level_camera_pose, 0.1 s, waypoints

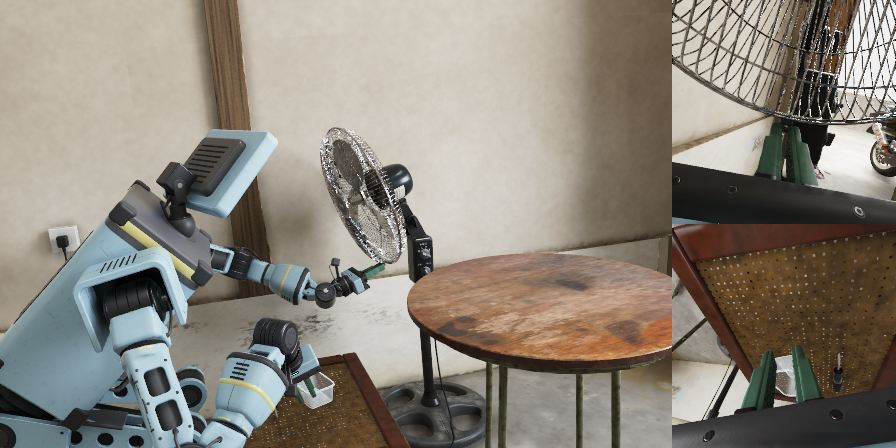R -121 680 1191, 20 89 41, -92 31 -24, 19. L 99 609 1852, 89 -28 35, 37 0 -93, 7. Camera 1176, -2 24 97, 100 8 0
R470670548520589541408531476019 L525652713589472535537500407007

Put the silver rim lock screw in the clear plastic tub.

R470670548519589541408531476019 L525652713589472535522459411000
